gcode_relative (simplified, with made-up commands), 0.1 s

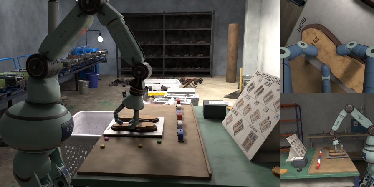R 384 -80 902, -28 0 -96, 95 13 -27, 39, tips 0 -28 133, 25 13 133, -25 10 132. Base. Camera 593 -1249 1299, -12 97 -21, 99 12 -1

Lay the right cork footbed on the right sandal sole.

G91 G1 X0.0 Y0.0 Z2.0 A0.0 B0.0 C0.0 S24.6
